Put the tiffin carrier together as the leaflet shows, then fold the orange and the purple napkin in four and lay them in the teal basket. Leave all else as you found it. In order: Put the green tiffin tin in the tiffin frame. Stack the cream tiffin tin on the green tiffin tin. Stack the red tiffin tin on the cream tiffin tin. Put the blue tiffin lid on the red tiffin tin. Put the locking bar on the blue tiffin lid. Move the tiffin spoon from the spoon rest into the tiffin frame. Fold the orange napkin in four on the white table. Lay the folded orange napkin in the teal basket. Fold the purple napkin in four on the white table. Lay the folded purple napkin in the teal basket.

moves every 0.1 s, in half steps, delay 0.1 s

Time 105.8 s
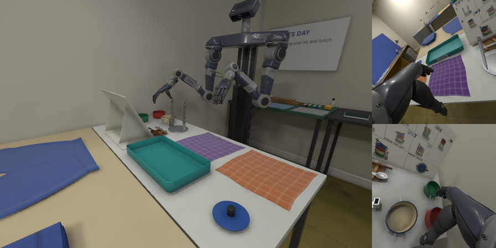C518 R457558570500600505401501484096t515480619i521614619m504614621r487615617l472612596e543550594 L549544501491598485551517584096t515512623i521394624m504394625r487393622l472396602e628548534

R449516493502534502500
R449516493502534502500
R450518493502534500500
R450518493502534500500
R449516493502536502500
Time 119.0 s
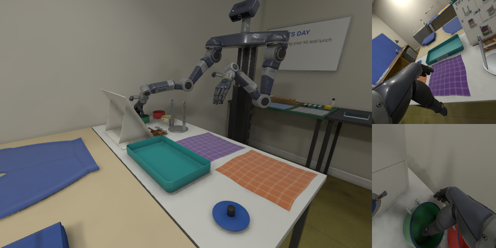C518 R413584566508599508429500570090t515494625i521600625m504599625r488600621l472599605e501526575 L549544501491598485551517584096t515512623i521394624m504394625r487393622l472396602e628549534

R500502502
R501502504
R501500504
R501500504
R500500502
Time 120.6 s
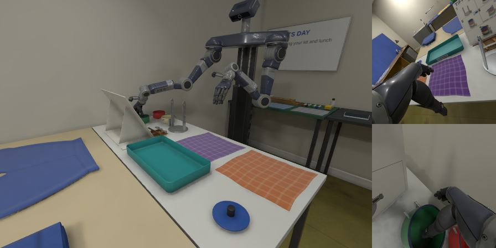C518 R411585568508599508429500570096t515487622i521607623m504607624r488608621l473604603e500525575 L549544501491598485551517584096t515512623i521394624m504394625r487393622l472396602e628549534

R507462495
R511464490
R516470482500502500500
R523476475
R524482472500502500500
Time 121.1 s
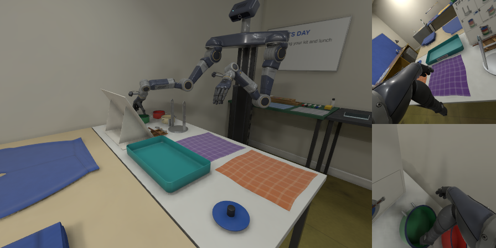C518 R413576566508599508429500571096t515479619i521614620m504614621r488614618l473610598e502526575 L549544501491598485551517584096t515512623i521394624m504394625r487393622l472396602e628549534

R522488473500502500500
R519492479500502500500
R514494488
R507496495
hold
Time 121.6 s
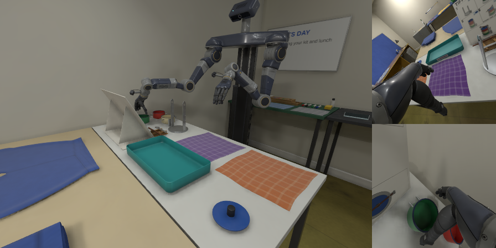C518 R418573559508599508430500572096t515479619i521614620m504614621r488614618l473610598e504527572 L549544501491598485551517584096t515512623i521394624m504394625r487393622l472396602e628549534

hold
hold
hold
R502498502
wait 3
R502504502t500504501i500499500m500499500r500497501l499499501
R502510502t500512504i500495502m500497501
R504522499t500504501i500499500m500499500
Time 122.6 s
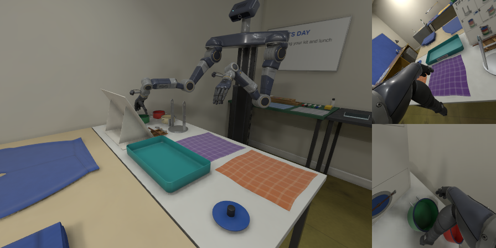C518 R418574559508599507430500572096t515480619i521613620m504614621r488614618l472610599e504527572 L549544501491598485551517584096t515512623i521394624m504394625r487393622l472396602e628549534

R504530499t500510503i500496502m500497501
R502536500t500517504i500492503m500495501
R502534502t501521504i500490503m500494501
R502526502t500489497i500503500m500502501
R504520501t500490498i500504499m500503500r500496503l500496503
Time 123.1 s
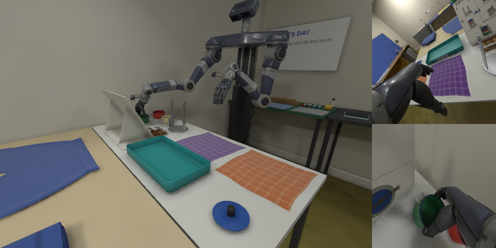C518 R418582559508599507430500572095t515497624i521606622m504609622r488612618l472609599e504527572 L549544501491598485551517584096t515512623i521394624m504394625r487393622l472396602e628549534

Rt500497499i500501500m500501500
Rt500494498i500501499m500501500r500501500l500501499
hold
hold
R502498502t500502501i500498502m500496502r500494502l500496503
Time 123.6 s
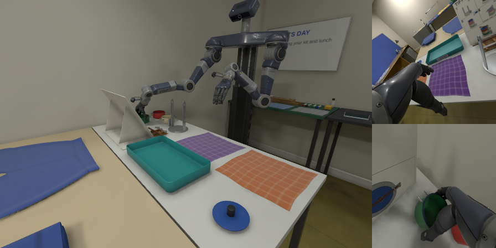C518 R418585559508599507430500572096t515485621i521610621m504612623r488611620l471608600e504527572 L549544501491598485551517584096t515512623i521394624m504394625r487393622l472396602e628549534

R502498502t500504502i500497502m500494502r500494502
Rt500504502m500494502r500495502l501495503
Rt500503501i500500499m500495501r500494500l501496502
Rt500503502
Ri500502499m500499500r500495500l499500500
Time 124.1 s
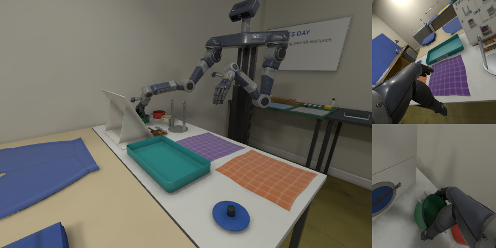C518 R418585559508599507430500572096t515488623i521608623m504605625r488604622l472602603e504527572 L549544501491598485551517584096t515512623i521394624m504394625r487393622l472396602e628549534

Rt500500501i500502499r500498500l500501500
Rt500507502i500497501m500496501r500501500l500500501
Rt501518503i500491503m500493501
Rt501527504i499488504m500491501
Rt501520504i500494502m501491501r500496501
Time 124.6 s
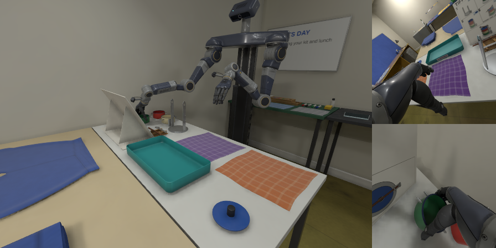C518 R418585559508599507430500572096t514488622i521607623m504605625r488603621l472601604e504527572 L549544501491598485551517584096t515512623i521394624m504394625r487393622l472396602e628549534

Rt500521504i499491503m501487500r500493502l500499500
Rt499518503i500489504m501485501r500492502
Rt498519503i500488503r501493501
Rt498523503r501495501l499503499
R504498499
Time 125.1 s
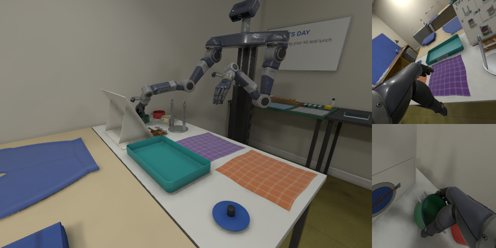C518 R418585559507599508430500572096t516491624i521605624m504603625r487601622l473596607e504527572 L549544501491598485551517584096t515512623i521394624m504394625r487393622l472396602e628549534

R504490499t498525503i499491502m501488500
R504478499
R508460499500496500500
R515448494500490500500
R527444488500480500500
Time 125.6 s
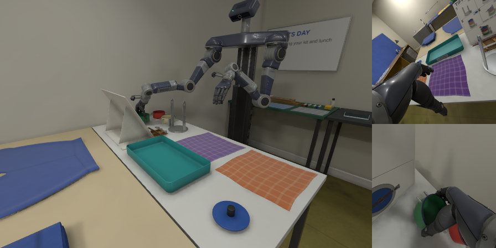C518 R418581559508599508429500571096t515493624i521604624m504604625r487601622l472599605e505528572 L549544501491599485551517584096t515512623i521394624m504394625r487393622l472396602e628549534

R538444482500472500500
R544446480500468500500
R545446477500464500500t497523503m501487500r501495501
R547448475500464500500
R547448477500464500500
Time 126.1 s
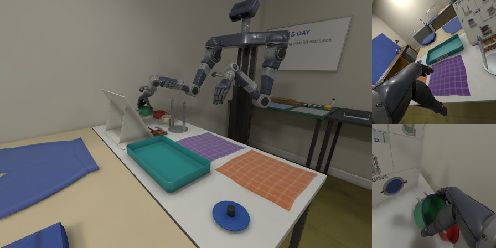C518 R428566554505599509413500550096t515493624i521604624m504604625r487601622l472599605e514536576 L549544501491599485551517584096t515512623i521394624m504394625r487393622l472396602e628549534

R545448477500464500500
R545446477500466498500
R545446477500466498500
R547448477500464500500
R547448477500464500500
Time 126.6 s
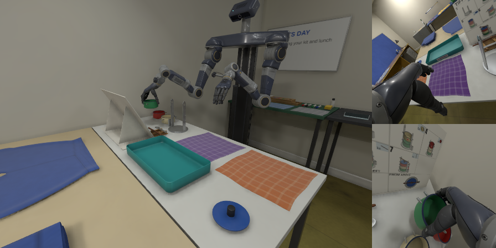C518 R440552547502599510402500518096t514492624i521603624m504604625r487601622l472599605e520540578 L549544501491598485551517584096t515512623i521394624m504394625r487393622l472396602e628549534

R545448477500464500500
R545448477500464500500
R547448477500466500500
R547448477500466500500
R545448477502464498500
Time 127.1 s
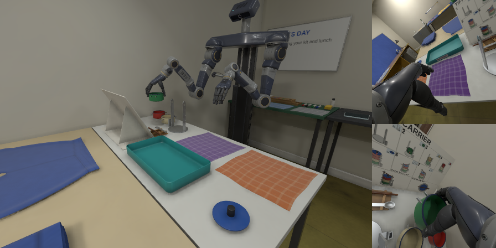C518 R452539541497599510401499483096t514492624i521603624m504604625r487601622l472599605e521541578 L549544501491598485551517584096t515512623i521394624m504394625r487393622l472396602e628549534

R545448477500464498500
R547452475500464500500t500523503i499492502
R551464474500464500500
R555478474500466500500e496498499
R559494471500466500500
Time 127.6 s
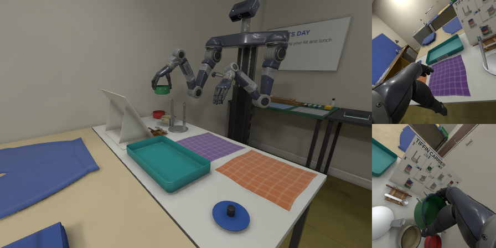C518 R464526534494599510413500451096t515492624i521604624m504604625r487601622l472599605e518538575 L549544501491598485551517584096t515512623i521394624m504394625r487393622l472396602e628549534

R560508471500464500500
R562514469500464500500
R562514469500466498500
R560514471500466498500
R555514474500468500500
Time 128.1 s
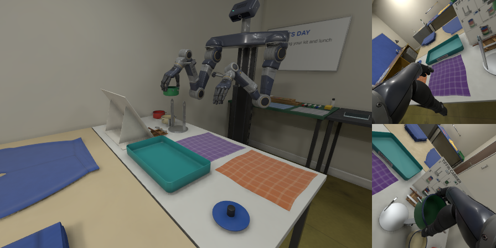C518 R480528525491599507434500425096t515493624i521604624m504604625r487601622l472599605e522541576 L549544501491598485551517584096t515512623i521394624m504394625r487393622l472396602e628549534

R542508480498476500500t499522503m500486501r502495501
R529504488498486500500
R515502494500494500500
hold
hold
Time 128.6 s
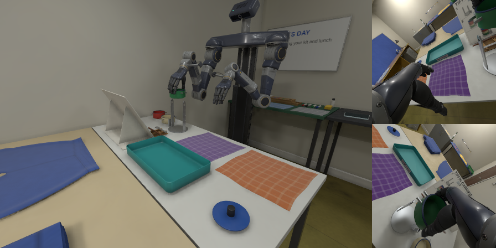C518 R490531520490599505450500413096t515492624i521604624m503604625r488601622l472599605e526543578 L549544501491598485551517584096t515512623i521394624m504394625r487393622l472396602e628549534

hold
R502502502
R503508504
R503518504
R502526502498502502500
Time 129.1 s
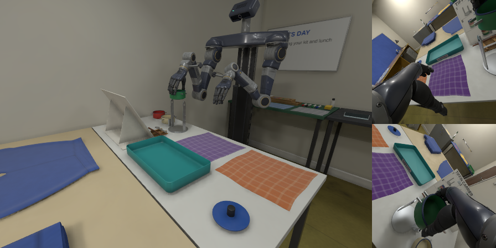C518 R489533520490599505450500413096t515492624i521604624m503604625r488601622l472599605e527544578 L549544501491598485551517584096t515512623i521394624m504394625r487393622l472396602e628549534

R502536502
R502542502
R502548502
R502554502
R502564502
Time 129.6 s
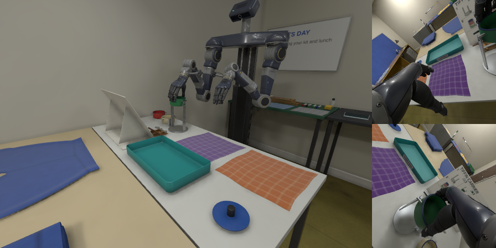C518 R489545520490599505449499414096t515492624i521604624m503604626r488601622l472599605e535548585 L549544501491598485551517584096t515512623i521394624m504394625r487393622l472396602e628549534

R502572502
R502580502
R502584502
R502584502
R504578501
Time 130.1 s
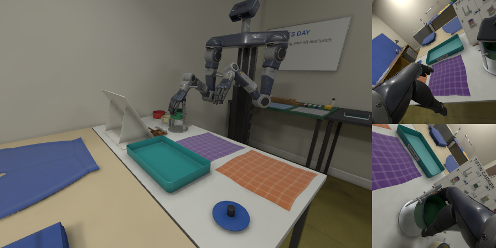C518 R489567520490599505449499414096t515492624i521604624m503604626r488601622l472599605e548550594 L549544501491598485551517584096t515512623i521394624m504394625r487393622l472396602e628549534

R504564501
R502550502
R502534500
R502520500
R502510502t498522503m501486501r501495501
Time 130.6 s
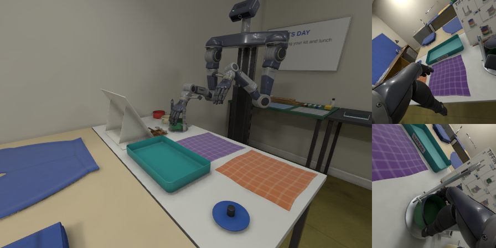C518 R490582520490599505449499414096t515492624i521604624m503604626r488601622l472599605e554550599 L549544501491598485551517584096t515512623i521394624m504394625r487393622l472396602e628549534

R502506502
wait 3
Rt499511502i499496501m500493500r500498500
Rt501500500i500499500m500499500r500499500
Rt500499500i500501500m500502500r500502500l500501499
Rt500498500i500502500m500503499r500503500l500502499
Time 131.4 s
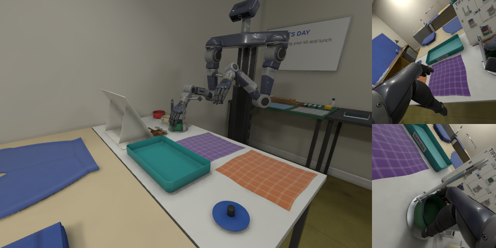C518 R490583520490599505449499414096t515491624i521604624m504604626r488601622l472599605e555550599 L549544501491598485551517584096t515512623i521394624m504394625r487393622l472396602e628549534

Rt500498500i500504500m500504499r500504499l500504498
Rt500495498i500508497m500508496r500508497l499511493
Rt500489494i500510494m500509495r500510495l500509494
Rt500491494i500506496m500505497
Rt500496497i500501498l500505497
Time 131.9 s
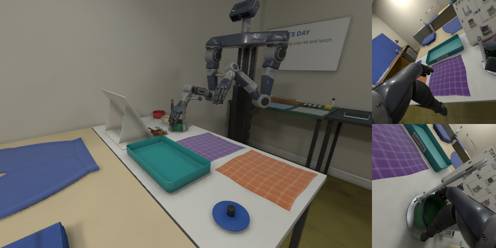C518 R490583520489599505449499414096t515482621i521613621m504613622r487611619l472605601e555550599 L549544501491598485551517584096t515512623i521394624m504394625r487393622l472396602e628549534

Rt500501500i500499500
Rt500502500i500499501
Rl499504497
R502492502l499503498
R502478502
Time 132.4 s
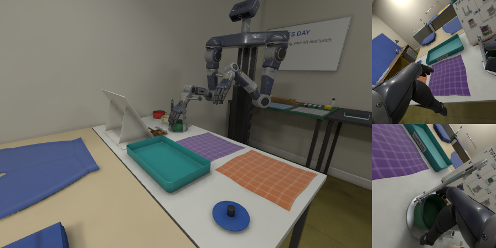C518 R490583520489599505449499414096t515480618i521615619m504615621r487614617l472610599e555550599 L549544501491598485551517584096t515512623i521394624m504394625r487393622l472396602e628549534

R500452500l500501499
R500424500
R502404500
R502394500
R500392502
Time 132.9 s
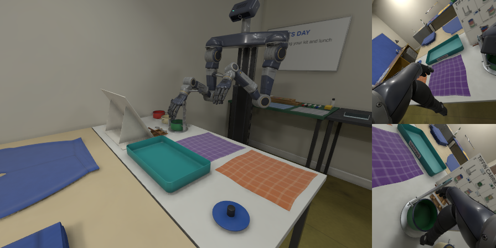C518 R490567520489599505449498414096t515480618i521614620m504615621r487614617l472612597e550550595 L549544501491598485551517584096t515512623i521394624m504394625r487393622l472396602e628549534

R500390502
R497400505500496500500
R490416512500490498500
R475440522502482498500e440480476
R460468534502474500500
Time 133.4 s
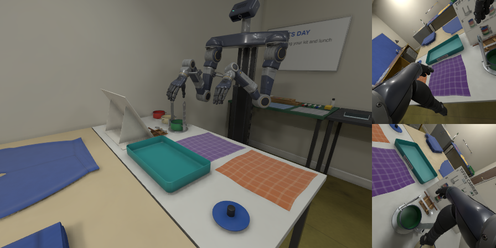C518 R488540521489599504452498412096t515480618i521614620m504615621r487614617l472612597e534547584 L549544501491598485551517584096t515512623i521394624m504394625r487393622l472396602e628549534

R450488544500468500500
R446494546500464500500
R444498546500464500500
R444500546500464500500
R444498546500464500500
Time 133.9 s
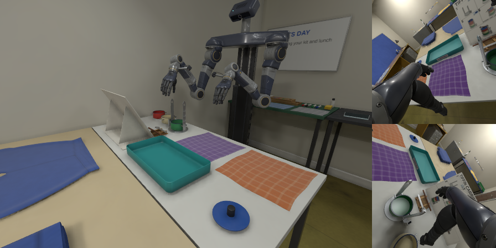C518 R474536532489599501481499402096t515480618i521614620m504615621r487614617l472612597e523543584 L549544501491598485551517584096t515512623i521394624m504394625r487393622l472396602e628548534

R446498546500462500500
R448502546500462500500
R454506545500464500500e451474527
R470516541500464500500e462480542
R489534536502464500500e481490549
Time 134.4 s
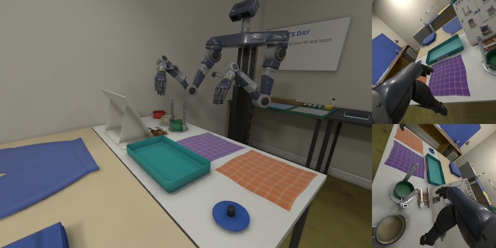C518 R459537545490599497517499401096t515480618i521614620m504615621r487614617l472612597e510537589 L549544501491598485551517584096t515512623i521394624m504394625r487393622l472396602e628549534

R507548531502464500500e499498549
R518558528500464500500e509504547
R524562525500462500500e513506545
R524564525500462500500e510504543
R522564525500464500500e508500541
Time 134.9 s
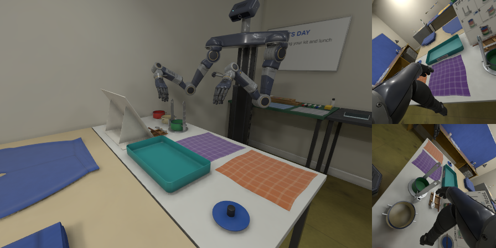C518 R460551553491599494550500414096t515480618i521614620m504615621r487614617l472612597e509536602 L549544501491598485551517584096t515512623i521394624m504394625r487393622l472396602e628549534

R522564527500464500500e506498540
R524562527500464500500e503494536
R522558523500466500500e499490535
R519548519500472500500e496490527
R514532516500480500500e497494519
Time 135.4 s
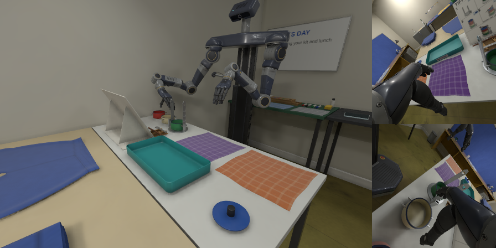C518 R466568560494599492577500436096t515480618i521614620m504615621r487614617l472612597e511535613 L549544501491598485551517584096t515512623i521394624m504394625r487393622l472396602e628549534

R509518509500488500500e497496508
Re498496502
hold
hold
hold
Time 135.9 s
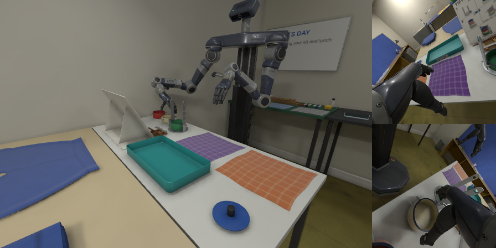C518 R468574562495599491583499444096t515480618i521614620m504615621r487614617l472612597e510534615 L549544501491598485551517584096t515512623i521394624m504394625r487393622l472396602e628548534

R502504502t500502501i500497501m500499500r500499501l500499501
R502510502t500507503i500495502m500497501
R502520502500502502500t500502501i500498501m500499500
R502530502t500506502i500497502m500498501
R502536502500502500500t500497499i500502499m501500500
R502534502
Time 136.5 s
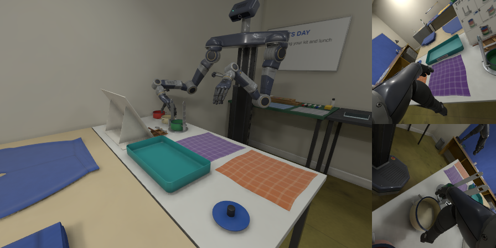C518 R468578562494599491582500443096t515484620i521611621m504613621r488614618l472611598e512535615 L549544501491598485551517584096t515512623i521394624m504394625r487393622l472396602e628548534

R502526502i500502499m500501500
R504516501
R504506499
R502500500
hold
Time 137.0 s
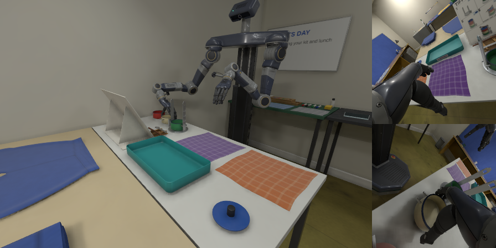C518 R468585562494599492582500443096t515481619i521612621m504613622r488614618l472611598e513536614 L549544501491598485551517584096t515512623i521394624m504394625r487393622l472396602e628548534

hold
Rt500504502i500496502m500496502r500496502l500492505
Rt500505503i500495503m500495503r500495503l500492506
Ri500495503m500495503r500495503
Rt500504502i500495502m500495502r500495502
Rt500505502i500499500m500495501r500495501l500496502
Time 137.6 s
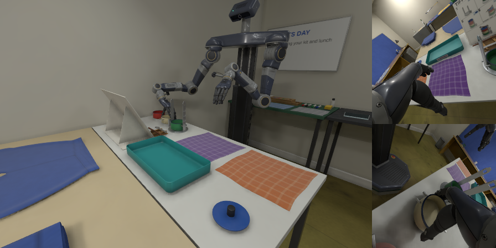C518 R468585562494599492582500443096t515486622i521608623m504608625r488608621l472602604e513536614 L549544501491598485551517584096t515512623i521394624m504394625r487393622l472396602e628548534

Rt500505501m500495500r500495500l500495502
Rt501500500m500495500r500495500l500495502
Rt500503501i500499500m500499500r500497500l499504498
Rt500514503i500493502m500496501r500499500l499507497
Rt500526505i499489503m500494501
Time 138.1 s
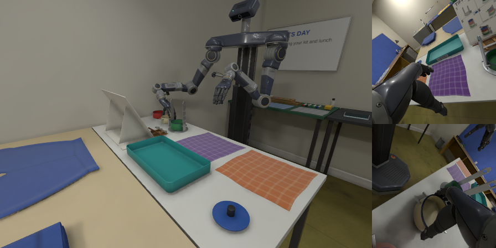C518 R468585562494599492582500443096t515488623i521606623m504604625r488601621l473595607e513536614 L549544501491598485551517584096t515512623i521394624m504394625r487393622l472396602e628548534

Rt500527504i499489503m500491501r500496501
Rt499526504i499487504m500487501r500493501l500501500
Rt499525503i500486504l500499501
Rr501494501
hold
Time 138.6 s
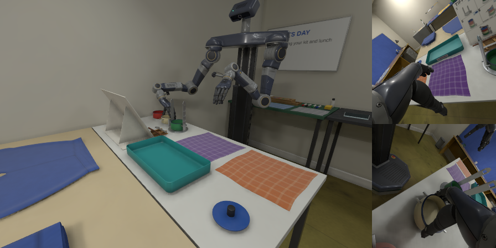C518 R468584562494599492582500443096t515491624i521605624m503604625r487601622l472599605e513536614 L549544501491598485551517584096t515512623i521394624m504394625r487393622l472396602e628548534

hold
R502492502
R502480502
R502460500500504500500
R504444497500510500500
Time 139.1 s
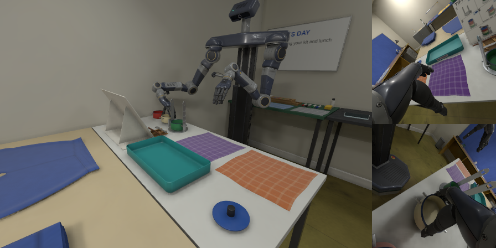C518 R468582562495600492582500442096t515492624i522605624m503604625r487601622l472597606e512536614 L549544501491598485551517584096t515512623i521394624m504394625r487393622l472396602e628548534

R505432495500518500500
R507428493500526500500t498526503m501488500e504500512
R505426493500532502500e501494522
R507424493500534500500e499492522
R507422491498534500500
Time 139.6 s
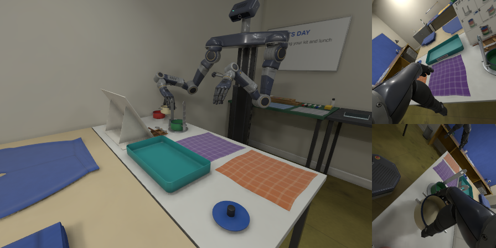C518 R468563561492599494567500425096t515492624i522604625m504603625r487601622l472597606e513536617 L549544501491598485551517584096t515512623i521394624m504394625r487393622l472396602e628549534

R507424491500534500500
R507424491500534500500
R509424491500534500500e491492505
R507424491500536500500e482480519
R507424493500536500500i498487503e479476521
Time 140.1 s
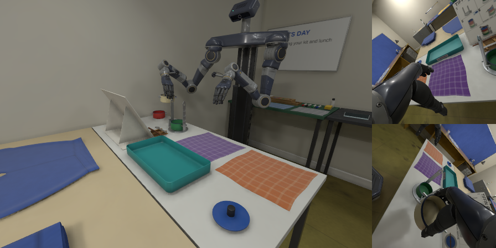C518 R470542558491599496539500408096t515492624i522604625m504603625r487601622l472597606e512534619 L549544501491598485551517584096t515512623i521394624m504394625r487393622l472396602e628549534

R509428491500534500500e477478509
R510434484498534500500e478482499
R516450473498534500500
R525470462500534500500
R531490449500536500500
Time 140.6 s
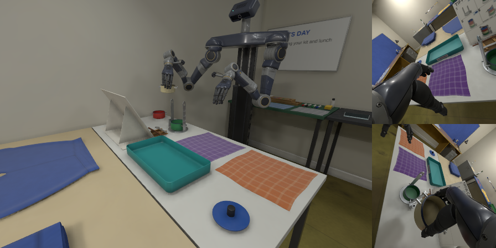C518 R472526553490599499507500400096t515492624i521604625m503603625r487601622l472597606e506529621 L549544501491598485551517584096t515512623i521394624m504394625r487393622l472396602e628549534

R536504438500536500500
R537510436500534500500
R537510436500534500500
R537510436500534500500
R537512436498534500500e490500457
